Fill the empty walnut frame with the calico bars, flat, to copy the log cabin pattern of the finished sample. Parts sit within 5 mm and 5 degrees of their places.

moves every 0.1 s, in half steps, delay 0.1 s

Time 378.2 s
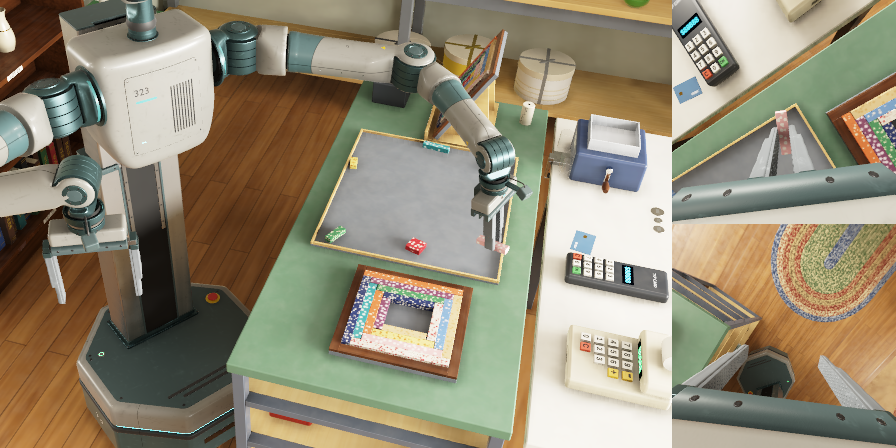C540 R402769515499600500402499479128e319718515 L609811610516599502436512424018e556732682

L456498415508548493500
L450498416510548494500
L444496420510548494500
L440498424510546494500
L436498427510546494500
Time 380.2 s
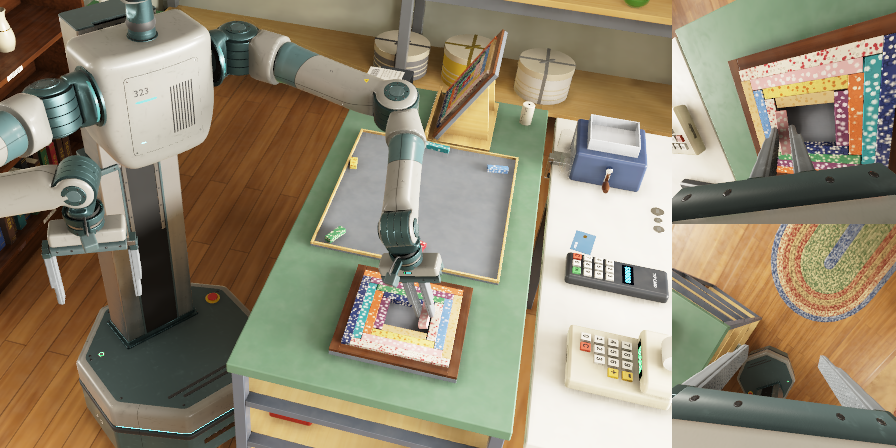C540 R402769515500600500402500479128e319718515 L566822562532595504409530527018e544735643

hold
L499498502
hold
L500498504
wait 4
L499508502501500498500
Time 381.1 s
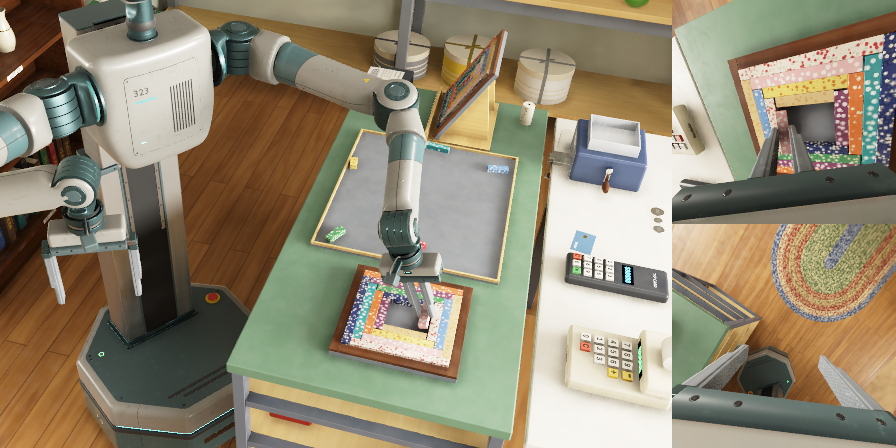C540 R402769515500600500402500479128e319718515 L566822563532595504409530527018e544735643

L500516500
L499518497
L498510495
L497504496496500500500
L498504499492500503500
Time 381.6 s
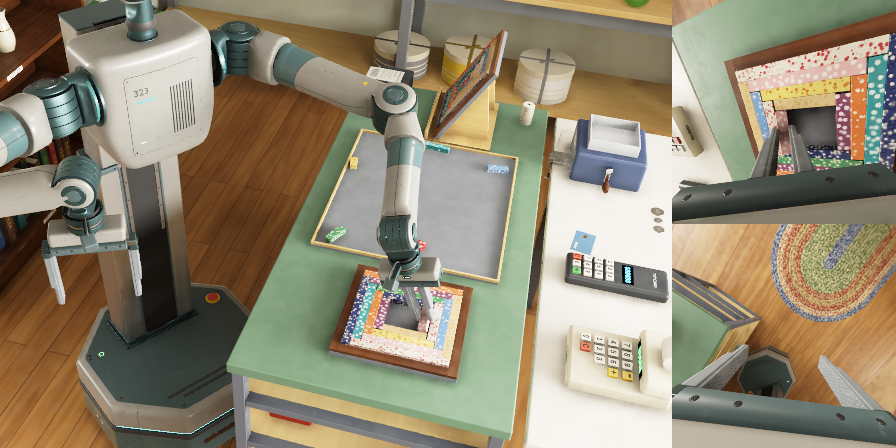C540 R402769515500600500402500479128e319718515 L566825562533594504409531527018e543736642

L499510502487500504500
L500514504484500505500
L500514504484500505500
L500510504485500503500
hold
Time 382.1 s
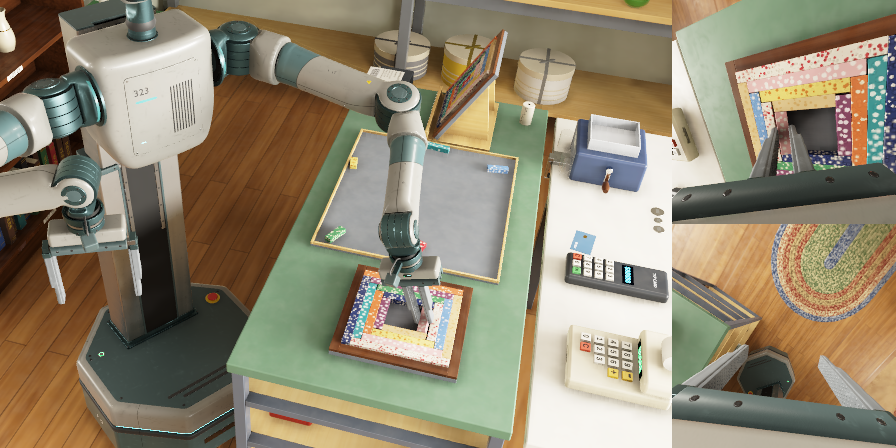C540 R402769515500600500402500479128e319718515 L566827562531595496408531524018e546738646

hold
hold
hold
L499500502500500500511
hold
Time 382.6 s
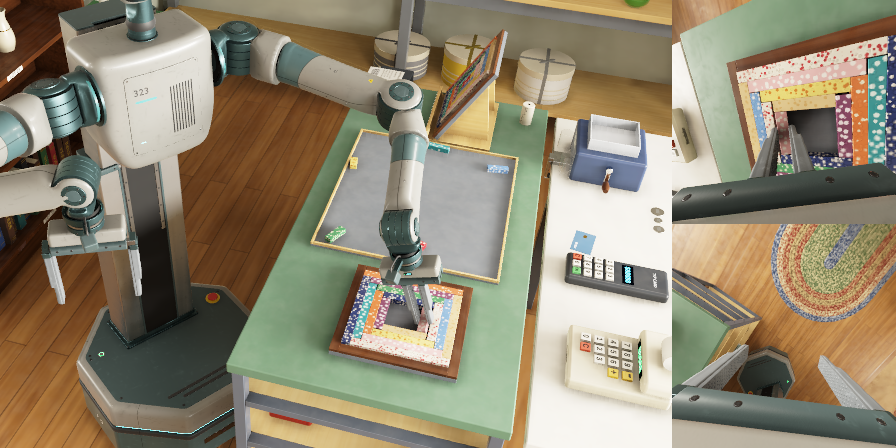C540 R402769515500600500402500479128e319718515 L566828562530595492408531523019e547739649

hold
hold
L504496502
L512492499
L516490499
hold
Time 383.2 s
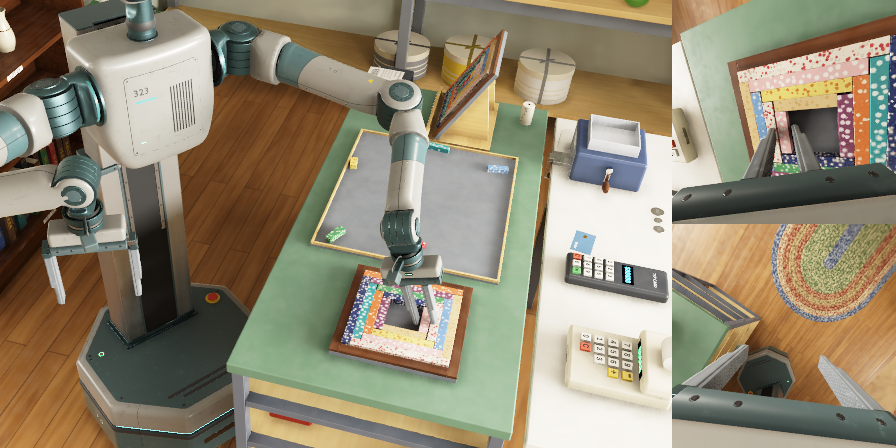C540 R402769515500600500402500479128e319718515 L567827562530595493408531523029e547739649

L504494502
L494496504
L490484511
L494460521
L504438545499496502500
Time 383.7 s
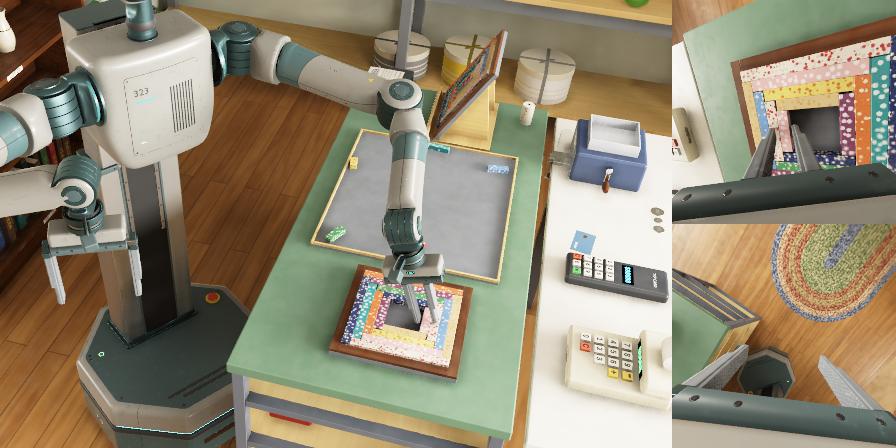C540 R402769515500600500402500479128e319718515 L567826562530595493408531523029e547738649

L517426573498490504500
L527432606496482507500
L531444628494474508500
L533462642493470510500
L531476646493466510500e527484637
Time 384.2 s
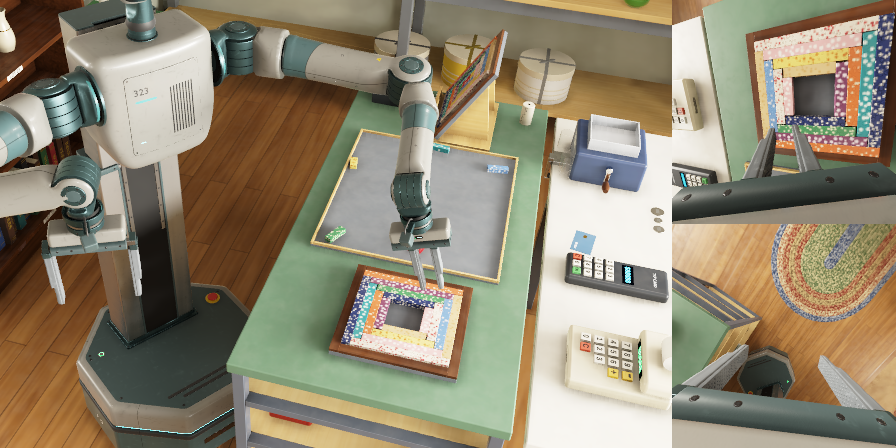C540 R402769515500600500402500479128e319718515 L571813579528596493405529513029e553731665

L530488648493466510500
L529494650495466511500
L529498651495466511500
L527498650495466511500
L526500652495464511500
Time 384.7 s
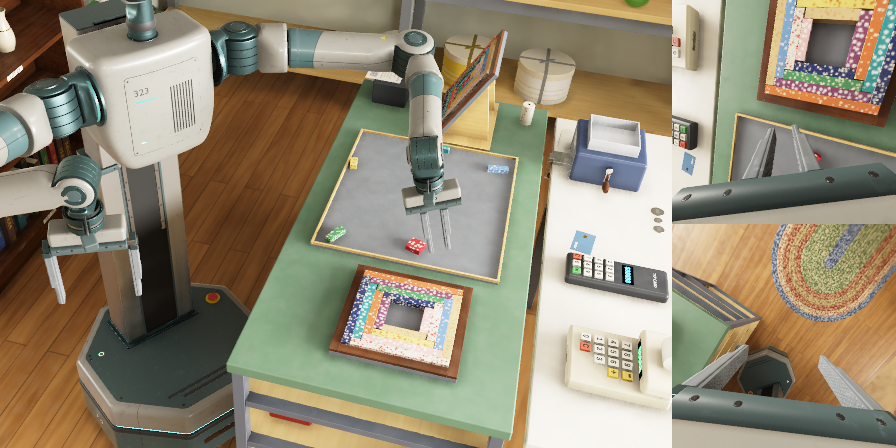C540 R402769515500600500402500479128e319718515 L577811609523597494403522488029e556729694

L524500651495464509500
L522500650497464510500
L520500651497466510500
L520498651497464510500
L517498652497464510500
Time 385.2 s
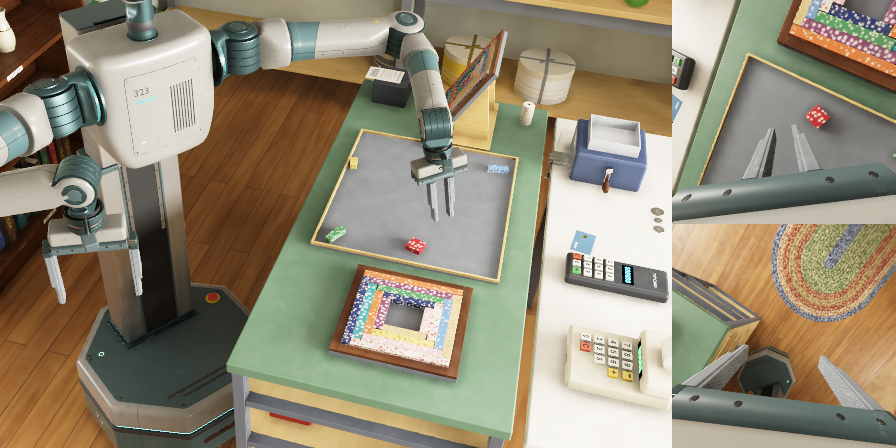C540 R402769515500600500402500479128e319718515 L581811640518598495408515464029e552730722

L517498652497464510500
L515498651497466510500
L515498651498466508500
L512498652498464508500
L511498651498464508500
